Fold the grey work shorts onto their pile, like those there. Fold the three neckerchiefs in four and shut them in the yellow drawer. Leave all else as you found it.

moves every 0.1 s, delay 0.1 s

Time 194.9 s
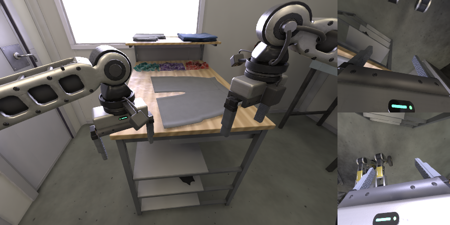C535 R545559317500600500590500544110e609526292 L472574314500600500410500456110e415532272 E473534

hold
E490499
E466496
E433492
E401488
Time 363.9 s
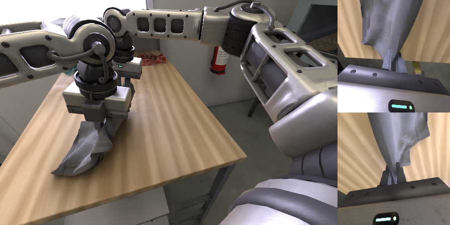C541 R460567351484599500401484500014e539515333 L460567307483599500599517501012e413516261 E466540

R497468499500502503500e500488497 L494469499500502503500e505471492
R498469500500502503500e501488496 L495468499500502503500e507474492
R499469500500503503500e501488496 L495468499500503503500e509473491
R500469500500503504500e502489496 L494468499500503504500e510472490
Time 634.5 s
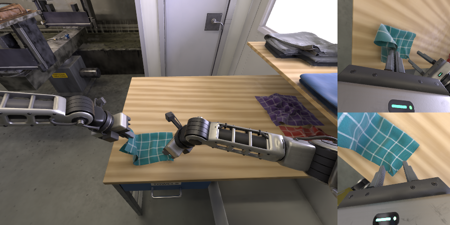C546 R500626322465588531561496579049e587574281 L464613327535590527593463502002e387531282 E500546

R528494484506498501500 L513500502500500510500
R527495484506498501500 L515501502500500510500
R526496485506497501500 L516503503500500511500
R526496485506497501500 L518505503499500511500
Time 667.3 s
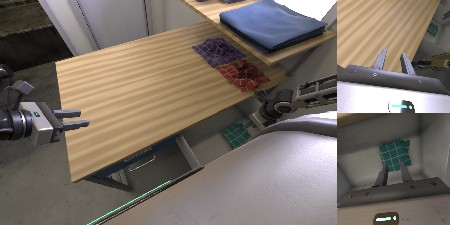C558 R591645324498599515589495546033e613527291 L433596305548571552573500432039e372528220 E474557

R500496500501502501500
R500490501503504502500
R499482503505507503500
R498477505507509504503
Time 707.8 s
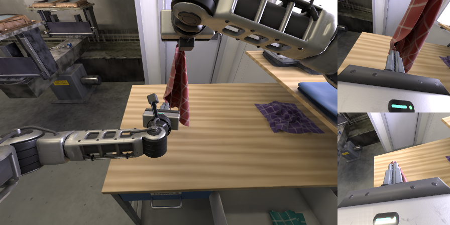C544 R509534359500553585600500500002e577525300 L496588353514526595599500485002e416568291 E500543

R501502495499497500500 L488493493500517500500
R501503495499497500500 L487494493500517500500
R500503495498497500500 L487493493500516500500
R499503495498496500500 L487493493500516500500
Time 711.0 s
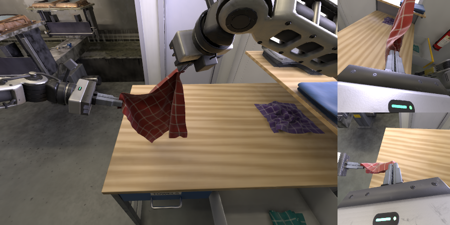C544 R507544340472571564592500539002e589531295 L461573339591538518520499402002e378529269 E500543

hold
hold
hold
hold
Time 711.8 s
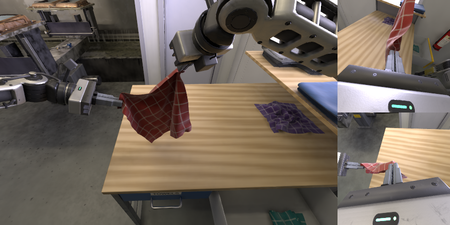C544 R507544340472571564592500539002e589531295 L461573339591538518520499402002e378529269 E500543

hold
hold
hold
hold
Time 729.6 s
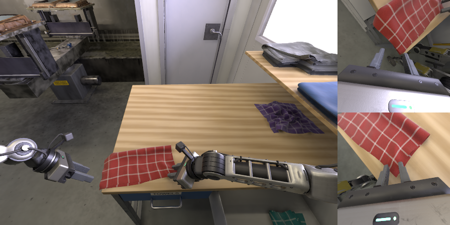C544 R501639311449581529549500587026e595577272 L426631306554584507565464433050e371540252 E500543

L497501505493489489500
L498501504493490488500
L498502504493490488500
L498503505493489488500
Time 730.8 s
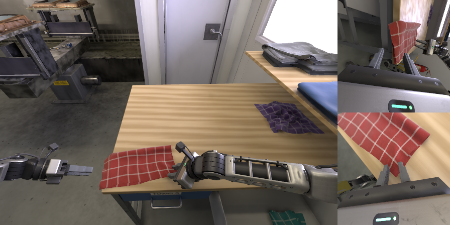C543 R501639311449581529549500587026e595577272 L423637311583552519555418483053e375552255 E500543

L499509503494490490500e506513506
L500508503494491491500
L500505504496494493500
L500504502497496495500
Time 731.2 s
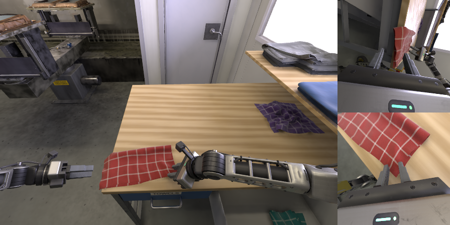C544 R501639311449581529549500587026e596577272 L423640313587542526544410498053e377557258 E500543

hold
hold
hold
L505501500
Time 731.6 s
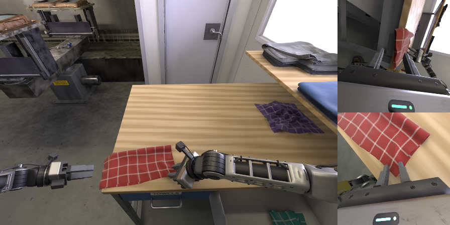C543 R501639311449581529549500587026e596577272 L423641313588539528541409500053e378559258 E500543

L511501500499499500500
L518501501498499500500
L521501501497500500500
L523501502497500500500
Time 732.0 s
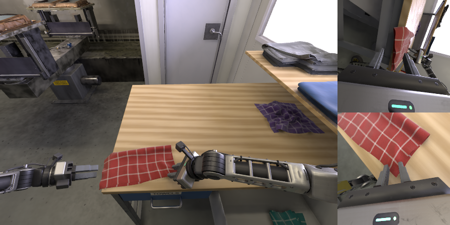C543 R501639311449581529549500587026e596577272 L428641314587540528541409502053e378559258 E500543

L522500502498499500497
L517499503
L511498504
L506499503
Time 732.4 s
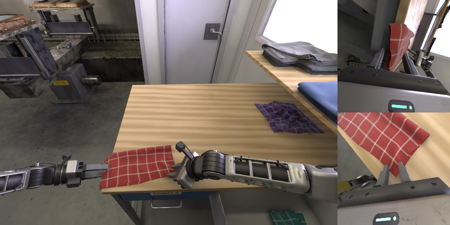C543 R501639311449581529549500587026e596577272 L436641314587541527541409505050e379560259 E500543

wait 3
L500500500
hold
hold
L499499500499500500489
L498497500499500500478
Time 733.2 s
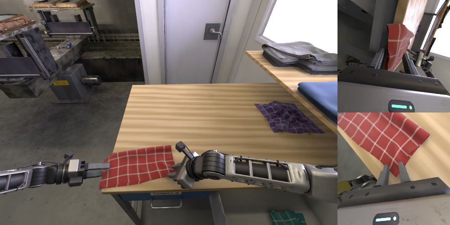C543 R501639311449581529549500587026e596577272 L437641315587541527541409505050e379560260 E500543

L498497499
L498498499500500500490
L498500500
L498500500500500500491
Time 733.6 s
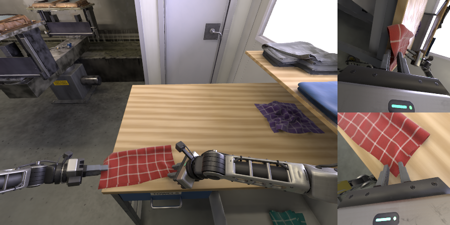C543 R501639311449581529549500587026e596577272 L436640315587541527541409506018e379559259 E500543

L498500500
L498501500500500500497
L499501500
L500501500500500500505
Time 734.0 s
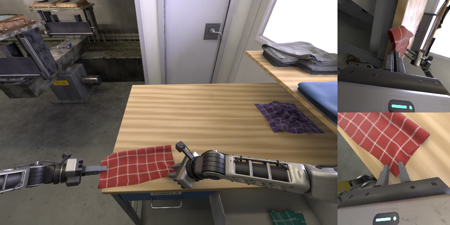C543 R501639311449581529549500587026e596577272 L436640315587541527541409506004e379559259 E500543

L500500500500500500503
L500500500
hold
hold
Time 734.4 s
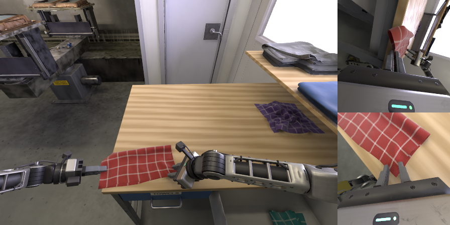C543 R501639311449581529549500587026e596577272 L436640315587540527541409506004e379559259 E500543

L499500500500500500495
hold
L498503499
hold
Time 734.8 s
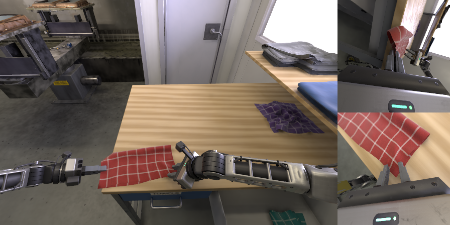C543 R501639311449581529549500587026e595577272 L436640315588540527540408505002e379559259 E500543

hold
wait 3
L501498500500500503500
L502493500499500505500
L506486501499500507500
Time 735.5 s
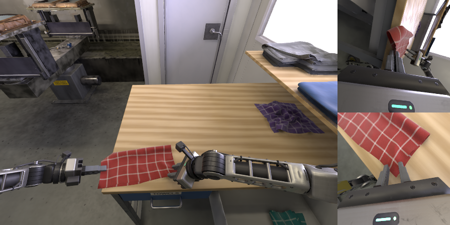C544 R501639311449581529549500587026e596577272 L436639315587542527542409506002e378558259 E500543

L509480502498500509500
L512476502498500511500
L514474502498500512500
L517475502498500513500e496468506
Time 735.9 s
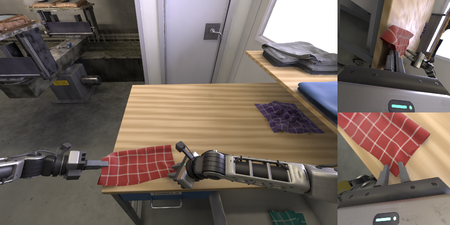C543 R501639311449581529549500587026e596577272 L440630315580554526554416508002e374549257 E500543

L520476503497500514500e500468513
L522478504497500515500e505469520
R500500500e500500500 L522480504497500514500e511464528
R500498500e501498501 L518484504498499513500e516462532
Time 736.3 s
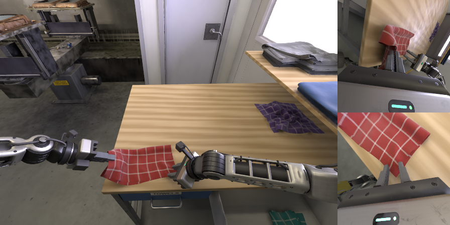C543 R501639311449581529549500587026e596577272 L449621316567570524570430510002e374537261 E500543

R501496500 L514489503498500511500e517470527
R501494499500501501503 L513491502498500510500e515479521
R503488498501502501500 L515492503498499512500e519482523
R506482497501502501504 L517492504498499513500e522483525
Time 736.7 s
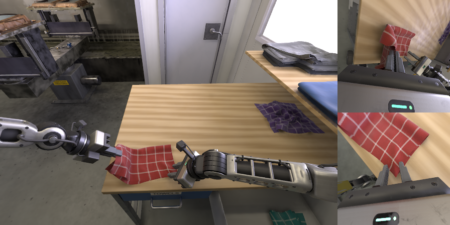C544 R502637310448580529550500587029e596576272 L455616317554581522581443512002e381524272 E500543

R511481495504501500500 L518495505498499514500e520490523
R516482492508501498504 L518497504498499513500e519499521
R523484487512500497500 L518499504498499513500e519503521
R529485485513499496503 L517499503498500513500e521504521
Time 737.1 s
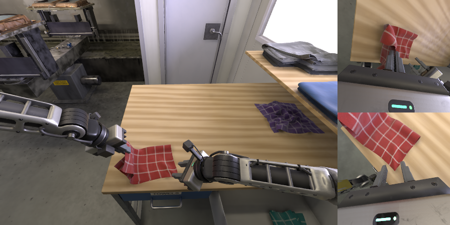C544 R507629308450578537551492586038e602574268 L463614319537591520591460514002e390519282 E500543

R531489483513499496500 L517500503498500512500e524504521
R530493483513499496500 L517501503498499512500e526505521
R527496485513499494500 L516502503499499511500e525507519
R525499486512499492505 L516503503499500510500e524510517
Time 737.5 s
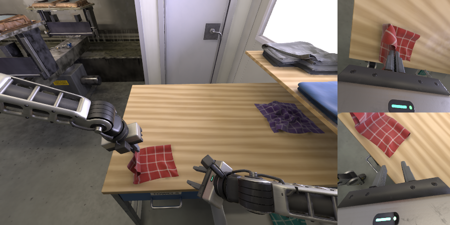C544 R520625300454573551549472583041e612569256 L471614320520596518596477515002e400521291 E500543

R523501486512499492500 L516505503498500510500e528509517
R523502486512498492500 L516507502498500510500e533505517
R523502487512498491500 L515508502499500510500
R522502488512499491505 L514509503499500510500
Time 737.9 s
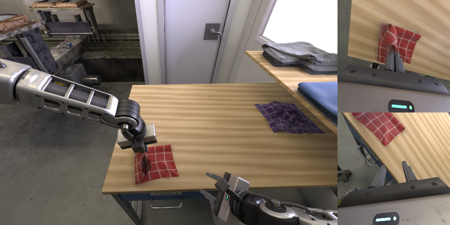C544 R530625294462568563542452577046e618566246 L477616321505599515599492515002e412524299 E500543

R521502488512499492500 L514509503498500510500
R521503488512499492500 L514510502498500510500
R521504488511499490500 L513509502498500509500
R521504489510500489500 L512509502499500508500
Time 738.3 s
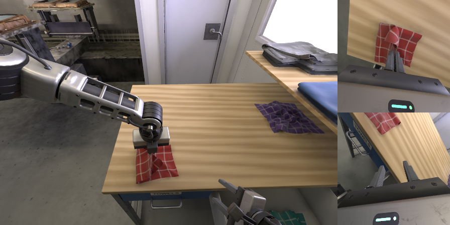C544 R539626289469561573534435568051e621563238 L483620322491599513599507515002e427527304 E500543

R521506490509501488500 L511509502499500508500
R521508490508501487504 L510510502499500508500
R520509490508501488500 L510511502499500508500
R519510491508501488500 L511512502499500508500
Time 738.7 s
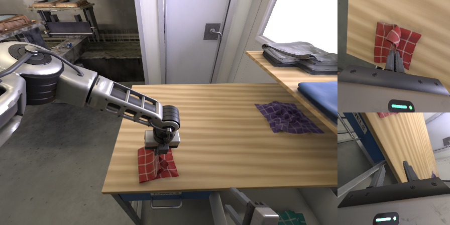C544 R549629284481554582520420557055e621562233 L489625323478597511597521515002e442532305 E500543

R519511493508501488500 L512515502498500509500
R519513495507500488500 L513517503498500510500
R517515496506500489500 L514519503499500511500
R515515497505501490500 L514518503499500511500e533530489
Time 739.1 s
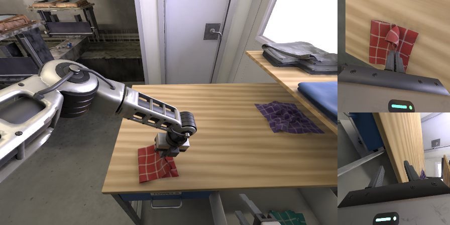C544 R556634281490549587507413549055e620564232 L493631324466593509593533515002e452538304 E500543

R511513498503501492500 L511516502499500509500e525530488
R507510499502500494500 L508512501499500506500e518522490
R504505500 L504506501
L502502500
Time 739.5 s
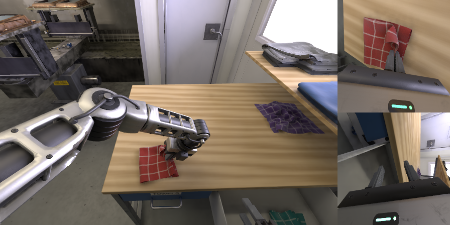C544 R560639281495545589498411545055e619567231 L498637324455589507589544514002e464549300 E500543

L500500500
hold
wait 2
L500500500500501500510
L500500500501501499511e495503501
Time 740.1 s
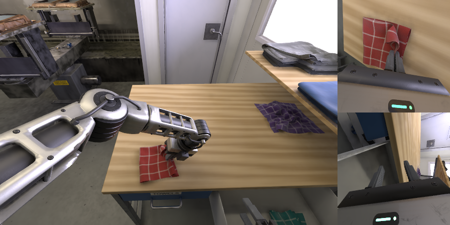C544 R560638281495545589498411545055e619567231 L498637324455589507589544514002e465550300 E500543

L500499500e494504501
L500499501501500499507e493503500
L501499501501501498500
hold
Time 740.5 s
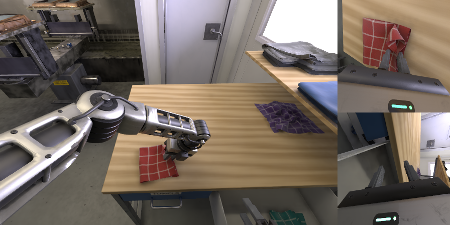C544 R561639281495545589498411545055e619567231 L498637325457590509590542514020e462551300 E500543

hold
hold
L502500503502502497500
L506500506504503494500
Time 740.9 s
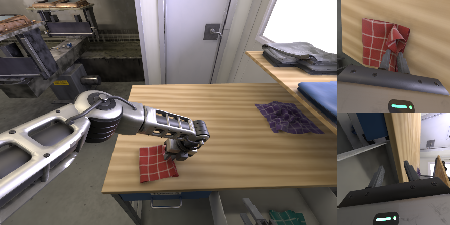C544 R561639281495545589498411545055e619568231 L498637324458590510590541513020e462551300 E500543

L510500510505504491500
L514500513506506489504
L516500514506506487500
L518499514506506487500
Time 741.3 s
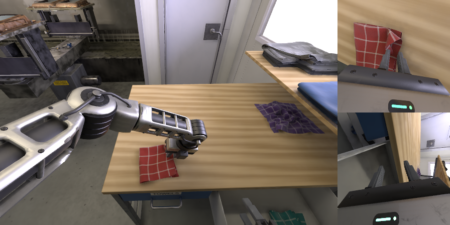C544 R560639281495545589498411545055e619568231 L502637328470593518595529510024e459549301 E500543

L516498512505506487500
L512496508504506488506
L506492503502506490500
L503487499501505492503
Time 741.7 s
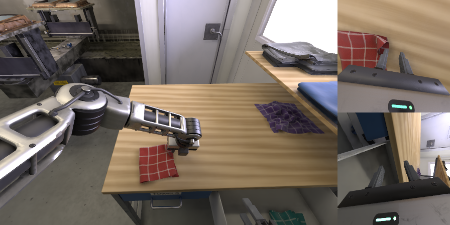C544 R560639281495545589498411545055e619568231 L509636333489596527599510503030e453548303 E500543

L499481496500504494500
L496476493500504495500
L495478492500503495500
L495483493500502496500
